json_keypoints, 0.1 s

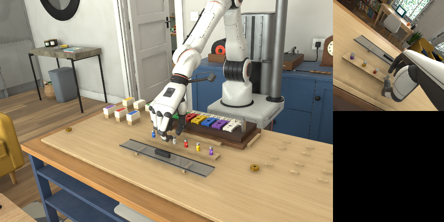R 654 40 883, 0 0 -100, 100 0 0, 13, tips 24 42 155, 25 91 157, 9 61 106, -14 57 93, -30 56 84. Base. Camera 1372 619 1358, -71 -60 -37, -62 78 -7
{"arm": {"points": [654.6, 40.8, 1002.6, 637.5, 40.4, 882.6, 670.7, 40.2, 882.5], "thumb": [24.3, 41.8, 154.7], "index": [24.8, 91.3, 156.7], "middle": [8.9, 61.3, 105.7], "ring": [-14.0, 57.3, 93.4], "little": [-30.3, 55.6, 84.4]}, "base": [0.0, 0.0, 0.000]}

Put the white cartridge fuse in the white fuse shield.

{"arm": {"points": [654.1, 41.1, 995.6, 636.9, 40.8, 875.6, 670.4, 40.6, 875.5], "thumb": [24.1, 42.0, 154.0], "index": [24.9, 91.3, 156.8], "middle": [8.9, 61.7, 105.2], "ring": [-14.1, 57.6, 93.6], "little": [-29.9, 55.5, 84.9]}}
